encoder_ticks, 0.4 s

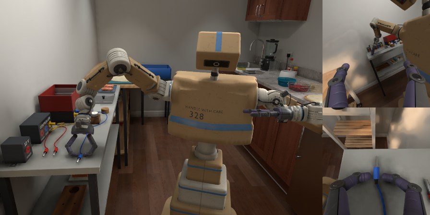R joints 135 19 120 105 66 2 -135, 432 -502 3, 58 17 -80, 28 -96 0, 20, tips 0 -19 130, 0 18 131. L joints 15 66 19 144 -37 37 172, 258 151 215, 7 -99 -7, -96 -5 -27, 126, tips 0 75 146, 0 -74 147. Torso joints 378. Base. Camera 1151 4 525, -92 -22 -34, -24 97 3
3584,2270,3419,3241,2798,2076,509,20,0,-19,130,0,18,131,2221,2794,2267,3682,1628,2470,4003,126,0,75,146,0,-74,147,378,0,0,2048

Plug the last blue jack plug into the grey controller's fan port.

3582,2270,3420,3240,2798,2074,508,0,0,-12,130,0,10,131,2221,2794,2267,3682,1628,2469,4003,126,0,75,146,0,-74,147,378,0,0,2048
